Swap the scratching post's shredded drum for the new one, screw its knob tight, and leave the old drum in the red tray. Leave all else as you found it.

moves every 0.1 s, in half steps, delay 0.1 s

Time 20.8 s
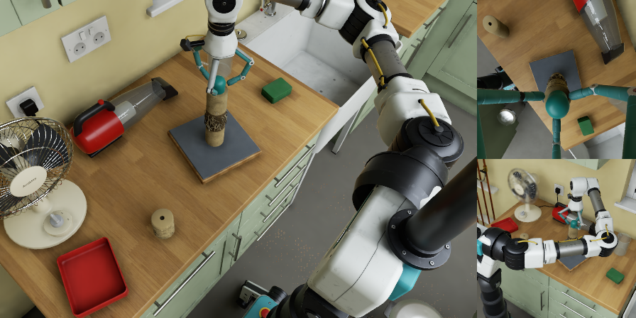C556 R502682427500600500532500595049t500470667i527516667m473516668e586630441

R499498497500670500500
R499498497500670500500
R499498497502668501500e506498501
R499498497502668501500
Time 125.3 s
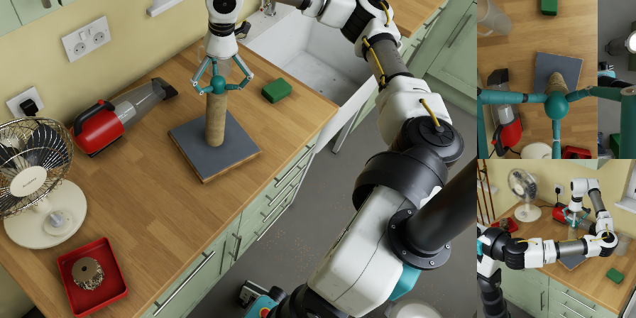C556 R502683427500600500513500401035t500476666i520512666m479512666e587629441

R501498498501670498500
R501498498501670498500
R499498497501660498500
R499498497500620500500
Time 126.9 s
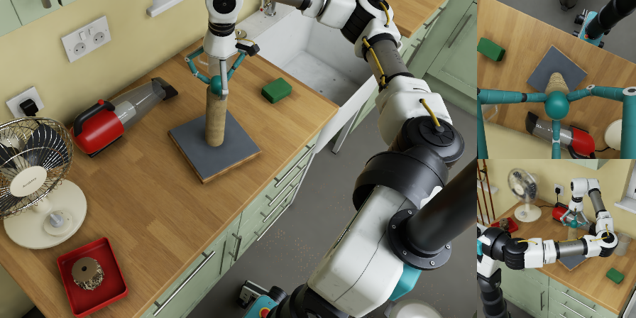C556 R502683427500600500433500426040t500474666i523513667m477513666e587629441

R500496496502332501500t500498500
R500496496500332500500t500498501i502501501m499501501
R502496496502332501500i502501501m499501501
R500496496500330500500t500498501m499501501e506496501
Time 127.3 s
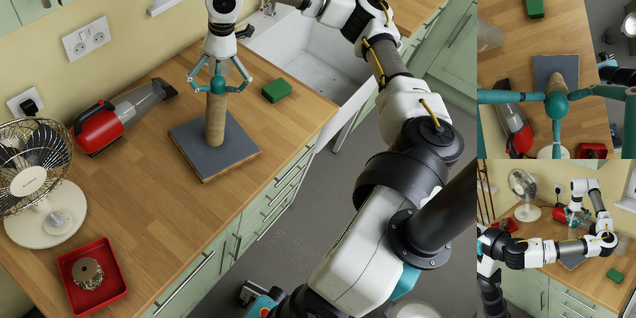C556 R502683427500600500515500401045t500471667i525515667m475514667e587629441

R500498496500330500500
R500496496500330500500
R502496496502332501500m499500500
R502496496502332501500
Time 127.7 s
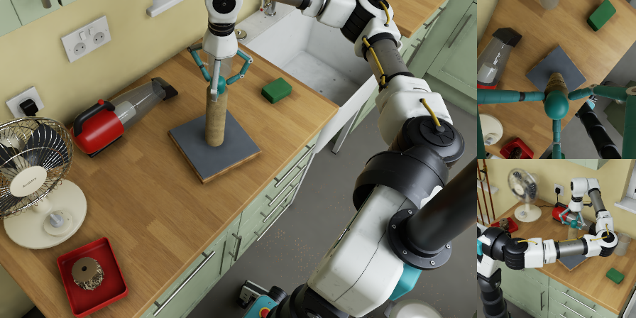C556 R502683427500600500587500450047t500470667i526515667m474515667e587629441

R502496496502332501500
R500498496500332500500
R499498497500330500500
R499498497500330500500e506498501
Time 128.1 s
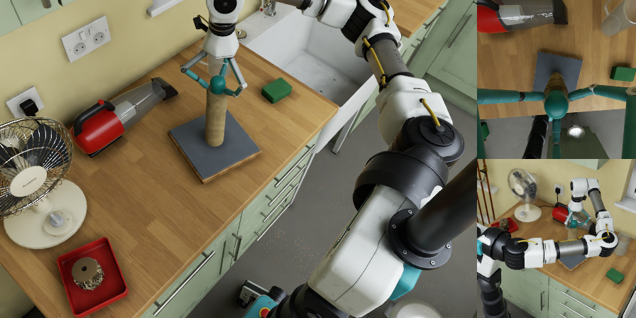C556 R502682427500600500593500536048t500470667i526515667m474515667e587629441

R499498497500330500500
R502496496500332500500
R502496496500332500500
R502496496500332500500
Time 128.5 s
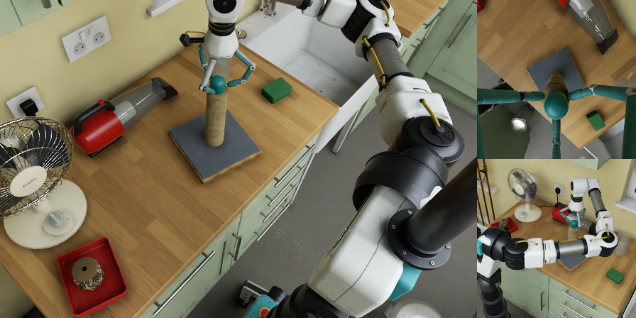C556 R502682427500600500530500595048t500470667i526515667m474515667e587629441

R500498496500332500500
R500498496500332500500e506498501
R500498496500330500500
R499498497500330500500
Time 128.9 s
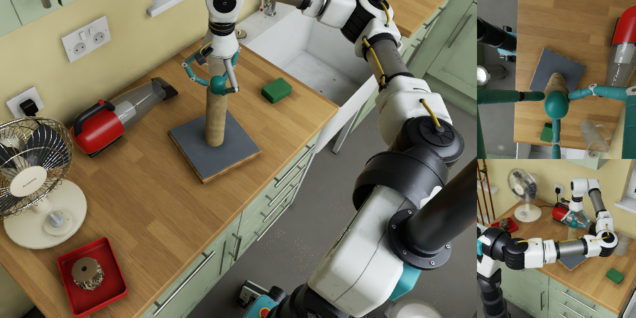C556 R502682427500600499444500583048t500470667i526515667m474515667e587629441

R501498498500338500500
R501498498500382500500
R500498496500430500500
R500496496
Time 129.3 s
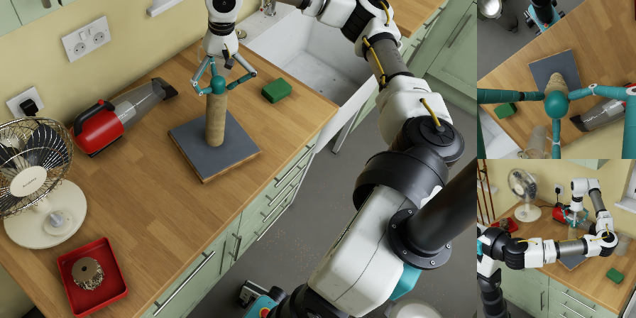C556 R502682427500600499402500519048t500470667i526515667m474515667e587629441

hold
hold
hold
R500498496502508501500t500503500i498499500m502499500
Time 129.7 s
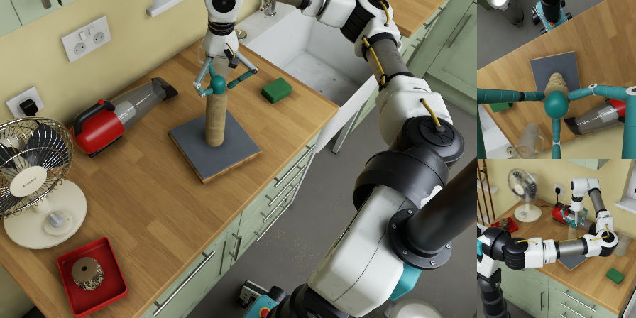C556 R502682427500600499401500512048t500470667i526515667m474515667e587629441

R500498496502524501500t500508500i493496500m507496500
R502498496500566500500t500512500i490494500m510494500
R501498498500610500500t500501500i499499500m501499500
R501498498500644500500t500504497i495498497m505497497e506498501
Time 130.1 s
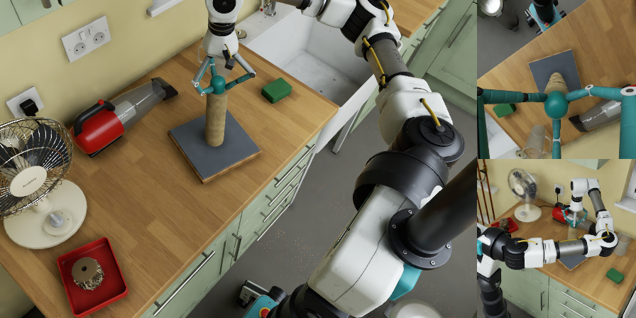C556 R502682427500600500404500529036t500476669i521512668m479513668e587629441

R499500497500660500500t500508494i489494493m510493493
R500498496500666500500t500509494i488494493m511493493
R502496496499668502500t500510494i487494493m511493493
R502496496500668500500m512493494
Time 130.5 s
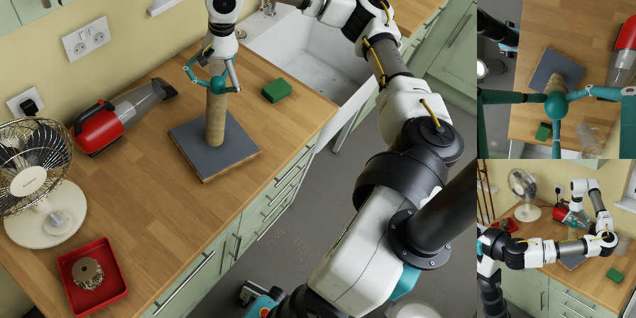C556 R502683427500600500457500590035t500476666i521511666m479512666e587629441

R502496496500668500500
R502496496500670500500
R502496496502670501500e506496501
R502496496502670501500
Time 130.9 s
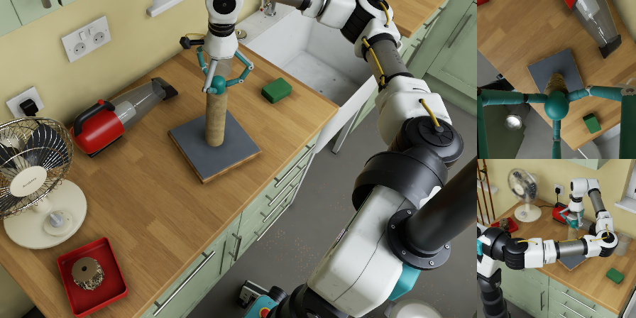C556 R502683427500600500543500590035t500477666i521511666m479512666e587629441

R502496496502670501500
R502496496499668502500
R502496496499668502500
R502496496499668502500
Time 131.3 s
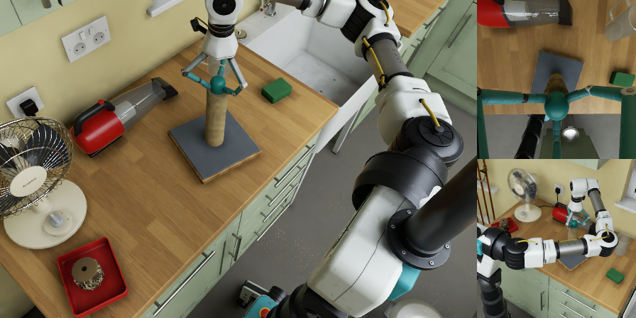C556 R501683427500600501597500523035t500477666i521511666m479512666e587629441

R502496496500670500500
R502496496502670501500e500496500
R500496496502670501500
R500496496502670501500
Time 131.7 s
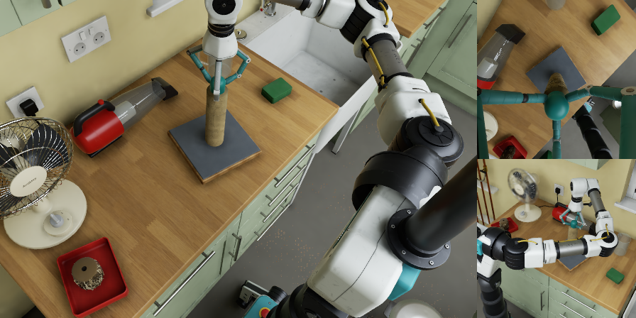C556 R502683427500600501579500438035t500477666i521511666m479512666e587630441

R500496496499668502500
R500496496499668502500i486495494m511492494
R500496496500668500500
R500496496500670500500
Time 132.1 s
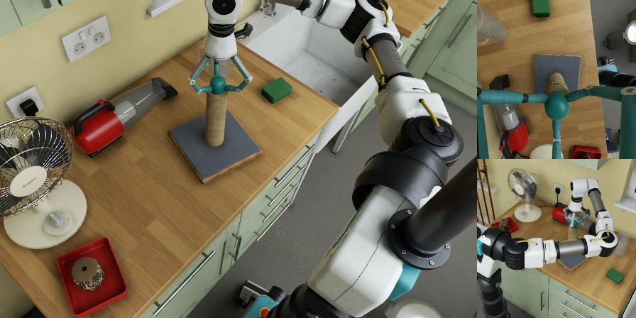C556 R502683427500600500502500400035t500477666i521512666m479512666e587629441

R500498496500670500500e500498500
R500498496500670500500
R500496496500662500500
R499496497500620500500
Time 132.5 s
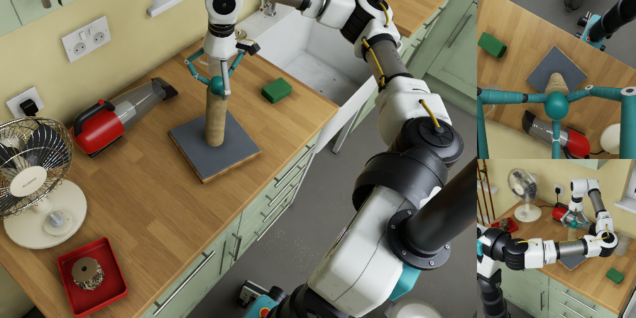C556 R502683427500600500423500436035t500477666i520512666m479512666e587630441

hold
R499496497500530500500
hold
hold
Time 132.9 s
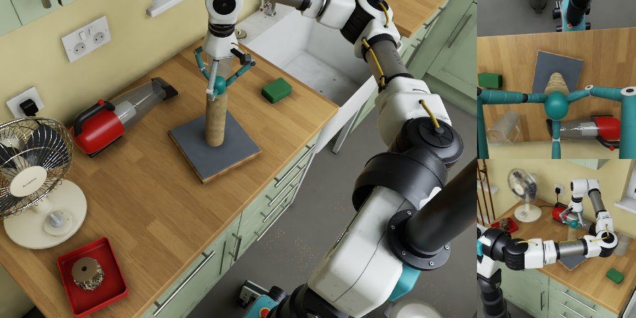C556 R502683427500600500404500472035t500477666i520512666m479512666e587630441

hold
R499496497501492498500t500507497i490496495m509494495
R499496497501476498500t500502499i496498499m503498499
R499496497501434498500t500499500i500500501m500500501
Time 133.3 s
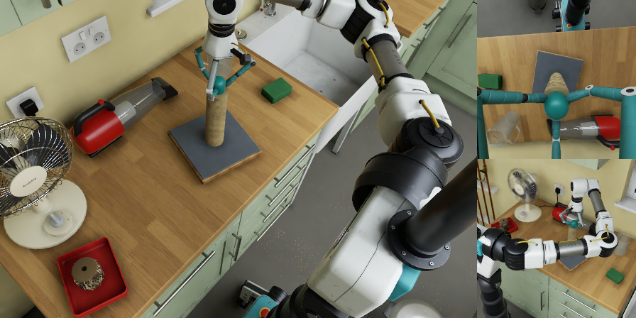C556 R502683427500600500404500472035t500476666i520512666m478512666e587630441

R499496497500390500500t500499500i501500500m499501500
R501498498500356500500t500499500i502501500m499501500
R502498496500340500500t500498499i502501499m498502499
R502498496501336498500t500497501i503501500m498502500e506494501
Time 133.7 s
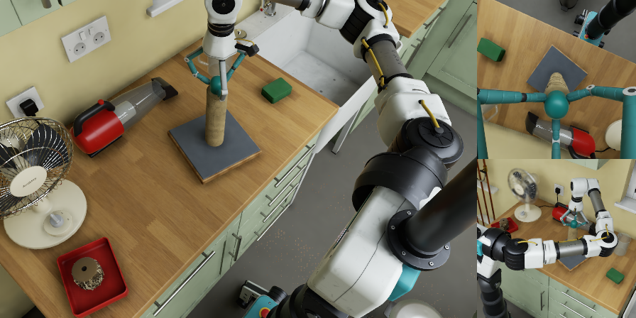C556 R502683427500600500433500426040t500474666i523513667m477512667e587630441

R500496496501334498500t500498500i502501500
R500496496501332498500i502501500m498501500
R500496496500332500500t500499500i501501500m499501500
R502498496500332500500t500498501i501501501m499501501
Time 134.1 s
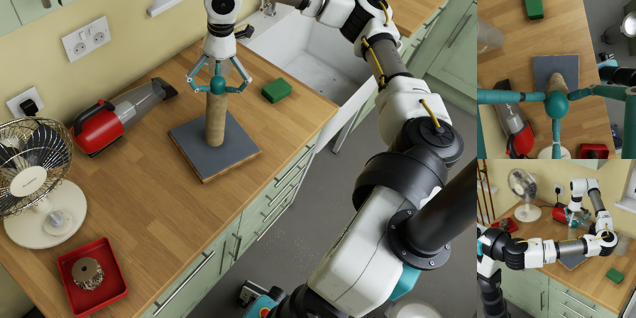C556 R502683427501600501514501401045t500472666i525514667m475514667e586629441

R502498496500332500500
R502496496500332500500
R500496496500332500500
R500496496500332500500e506496501
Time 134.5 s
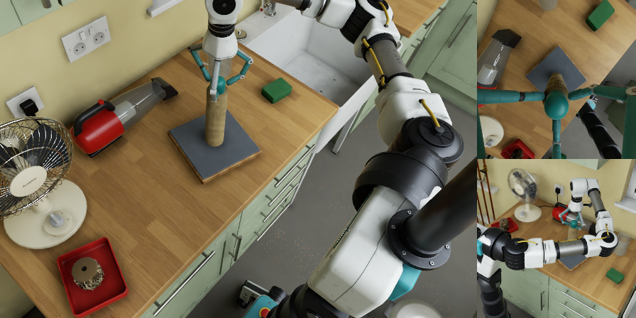C556 R502683427500600501586500449048t500470667i526515668m474515667e587629441

R502498496500332500500
R501498498502332501500
R501498498500332500500
R502498496500332500500
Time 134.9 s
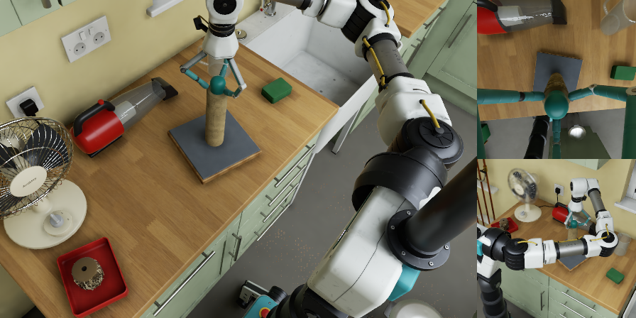C556 R502683427499600501594500535048t500470667i526515668m474515667e587629441

R500498496500332500500
R500498496500332500500e504500500
R500496496500332500500
R501496498500332500500
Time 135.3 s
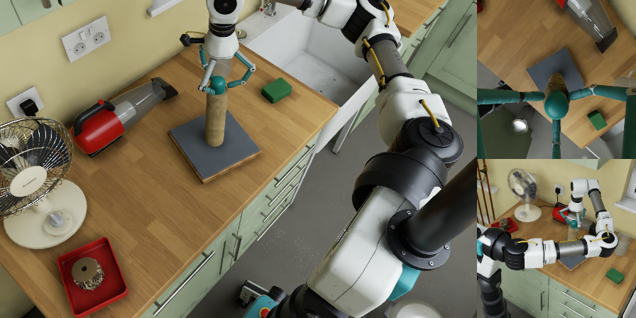C556 R502683427499600500532500595048t500470667i526515668m474515667e588629441

R499498497500332500500
R501498498500332500500
R500498496500340500500
R500498496502382501500
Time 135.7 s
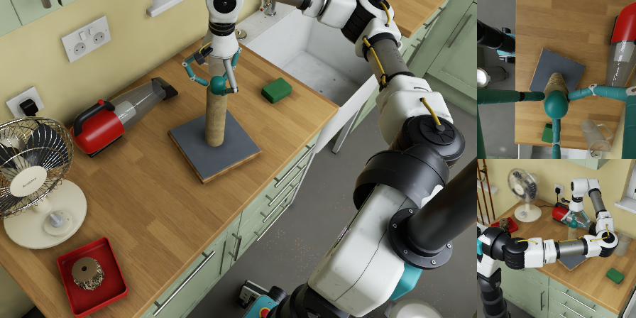C556 R502683427500600499447500585048t500470667i526515668m474515667e587629441

R500498496502430501500
hold
hold
hold
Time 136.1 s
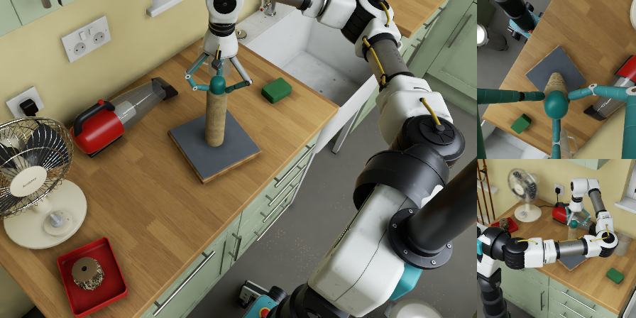C556 R502683427499600500417500556048t500470667i526515668m474515667e587629441

hold
R502496496500510500500t500503500i498498500m502499500
R502496496500524500500t500508500i493496500m507496500
R502498496500566500500t500512500i490494500m510494500e506496501
R500498496500610500500t500502499i497498499m503498499
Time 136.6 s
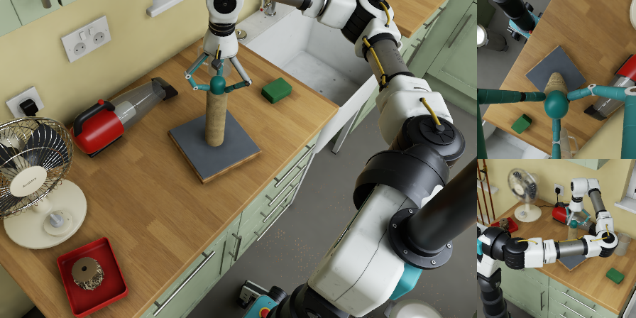C556 R502683427499600500419500559041t500473667i523513668m476514667e587629441

R499500497500644500500t500506496i491495495m508495495
R499500497500660500500t500512492i484491490m514491491
R499498497500666500500t500516491i480489488m518489489
R500498496500668500500t500517490i479489488m520489489
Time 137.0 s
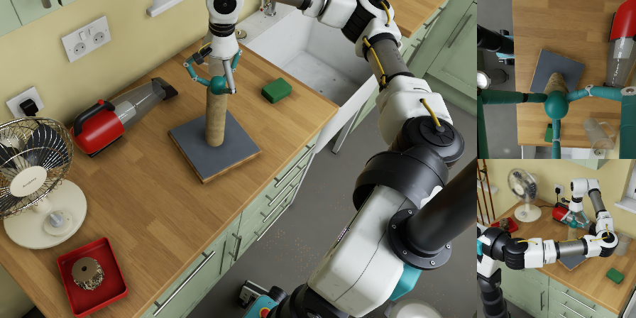C556 R502683427499600500470500596035t500476666i521512667m479512667e587629441

R499498497500670500500t500517490i479488488m520489488
R499498497500670500500
R501498498500668500500
R501498498500662500500
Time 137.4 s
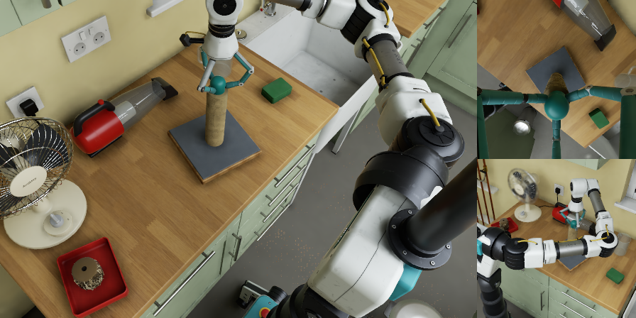C556 R502683427500600500556500583034t500477665i521512666m480512666e587630441

R501498498500644500500e506492501
R501498498500622500500
R501498498500598500500
R501498498500580500500
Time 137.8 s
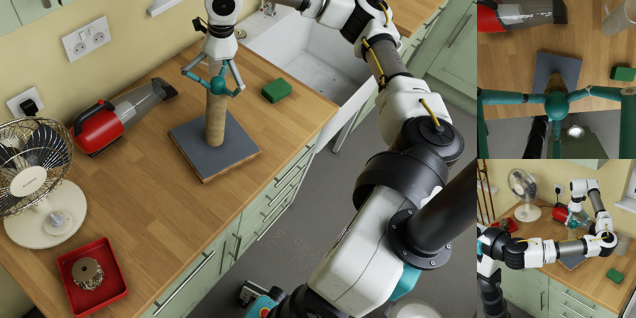C556 R502683427500600501598500518034t500477665i521512666m480512666e587629441

R501498498500568500500
R502498496500562500500
R502498496500560500500
R502498496500560500500
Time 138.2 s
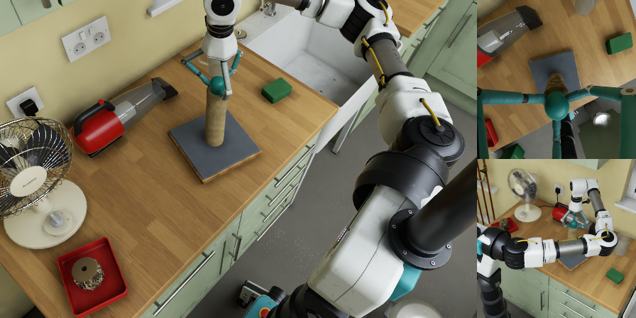C556 R502683427501600501598499478034t500477665i521512666m480512666e587629441

R502498496500560500500
R502498496500560500500
R502498496500560500500
R502498496502560501500
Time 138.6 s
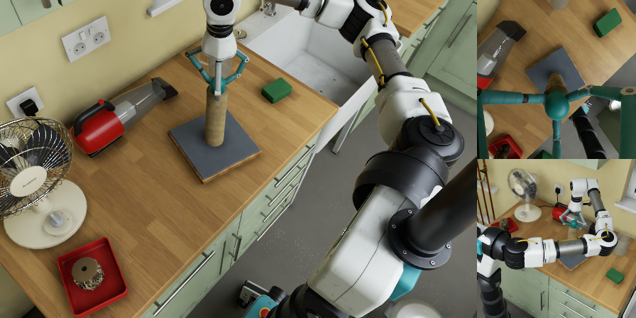C556 R502683427501600500586499448034t500477665i521511666m480512666e586629441

R502498496502560501500i478489488
R502498496502560501500
R502498496499560502500
R502498496499560502500
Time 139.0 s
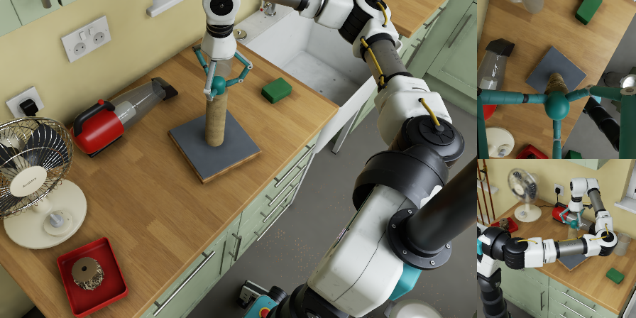C556 R501683427502600501565499424034t500477665i521511666m480512666e586630441

R502498496499560502500
R502498496502560501500
R502498496502560501500i477490487m518486489
R502498496502560501500e506496501
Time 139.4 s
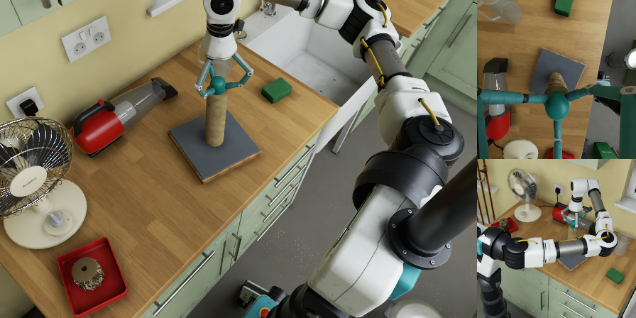C556 R501684427501600500538499408034t500478665i522510666m481514666e586630441

R502498496502550501500
R502498496500538500500t500516492i476492488
R502498496500528500500i476493488m517483490
R502498496500524500500
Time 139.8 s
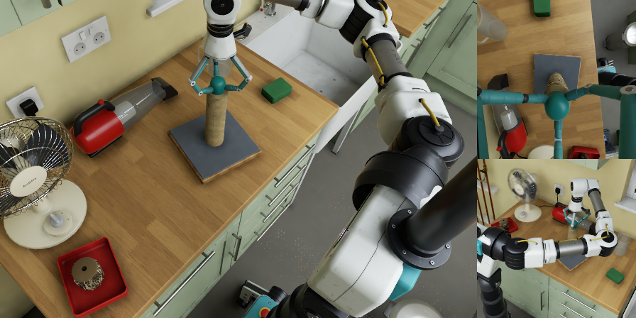C556 R502684427501600500512500401034t500477665i522509666m482515665e586630441

R500498496502522501500i475494487m516482489
R500498496502522501500
R500498496502522501500
R502498496500498500500i475495487
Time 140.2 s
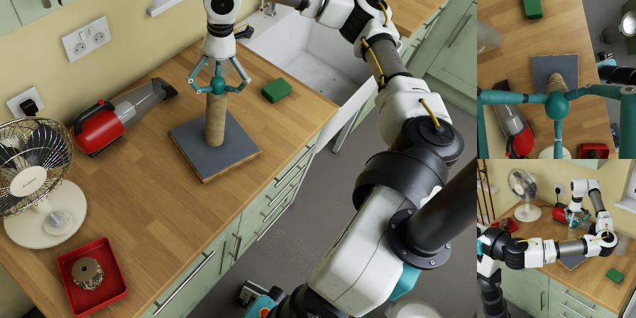C556 R502684427501600499501499400034t500477665i522509666m481515665e587630441

hold
Ri474496488m516481489
hold
hold
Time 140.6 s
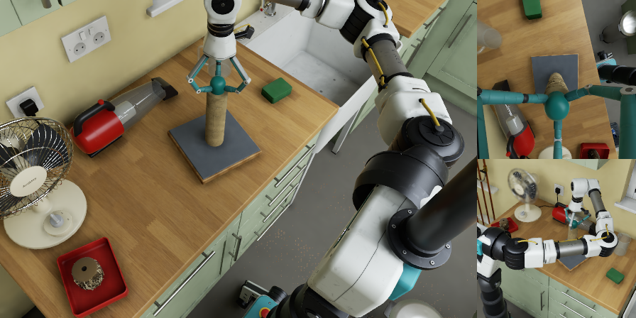C556 R502684427501600499502499400034t500477665i521510666m481514666e587630441

Rt500512494i482494491m514487492
Rt500504498i493499498m505495498
Rt500499500i500500501m500500501
Rt500499500i501501500m499500500
Rt500499500i501501500m499500500
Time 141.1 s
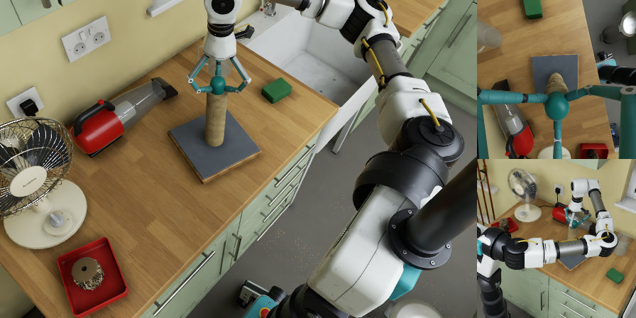C556 R502683427501600499502499400037t500476666i522510667m479515666e587630441

Rt500498500i501501500m499501500
Rt500494507i505504505m495502505
Rt500492512i507506510m492503510
Rt500495508i505505508m494501508
hold
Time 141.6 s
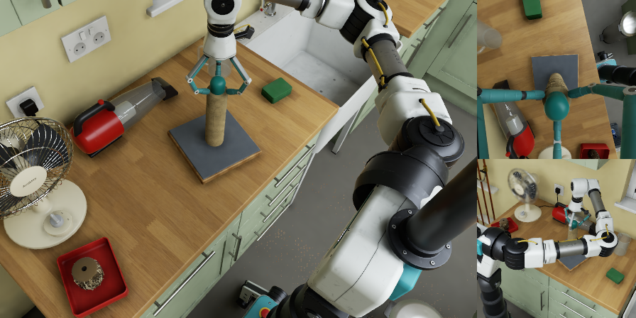C556 R502684427501600499502499400053t500468675i529516674m472518674e587630441

R500496496t500500499i499500500
R500488496505500504500t500499500
R500482496508500511500
R500476496510500516500
R503472495511500518500
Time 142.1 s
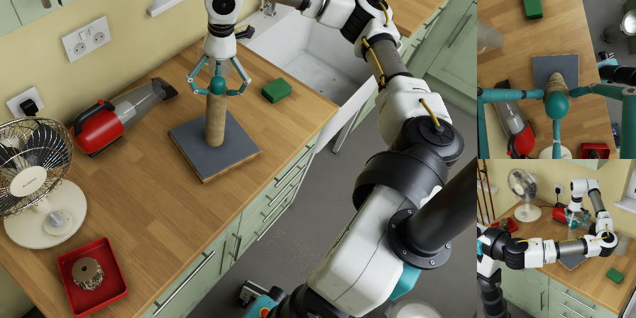C556 R502683427499600501502501400054t500467676i529516675m471517676e587629441

R503472495511500518500
R502472496512500517500
R500472496512500517500
R503470495513500519500
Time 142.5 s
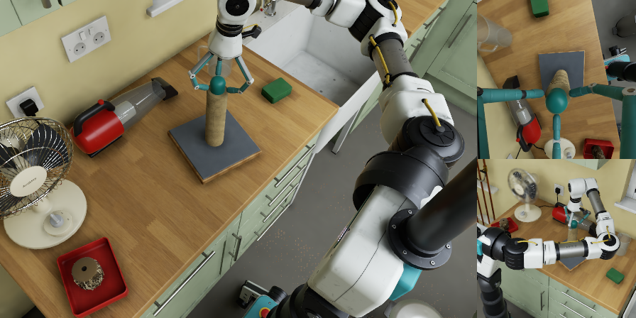C556 R501679428490599507501507400054t500467676i529516675m471517676e592628441

R503464495515500520500
R509458491514500522500
R519460482513498519500
R538466471512500517500
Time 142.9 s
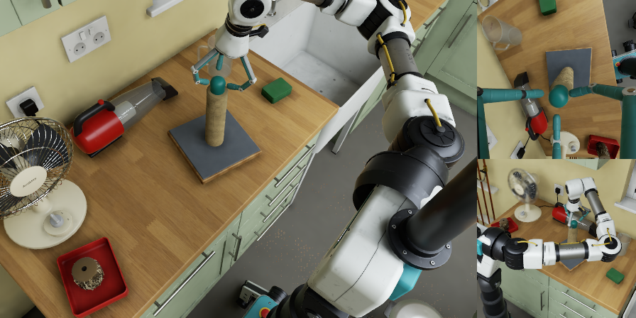C556 R501674428480597514500514401054t500467676i529516675m471517676e597627441

R566478453507500512500
R590484436
R609490423
R615492419
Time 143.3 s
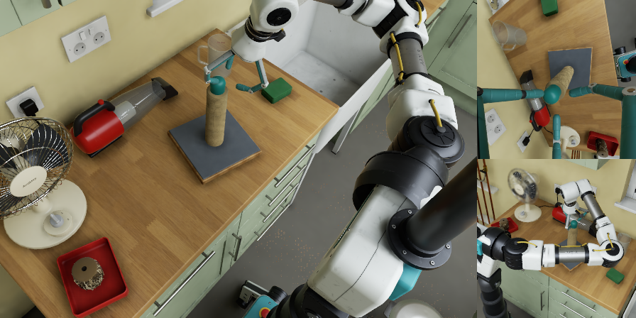C556 R508670423472594519499519402054t500467676i529516675m471517676e607626441

R605494426
R590496434e578492479
R570496449e562492480
R551498462e550494483
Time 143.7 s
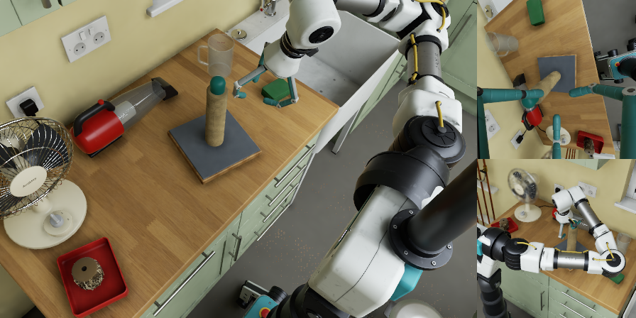C556 R525669412471594519499520402054t500467676i529516675m471517676e620625438

R529498476e535494487
Re526498492
R504498491501500498500
hold
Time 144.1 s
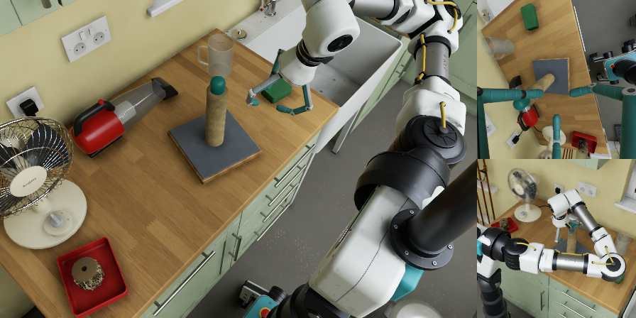C556 R531669407471594519499519402054t500467676i529516675m471517676e624624437

hold
hold
hold
hold
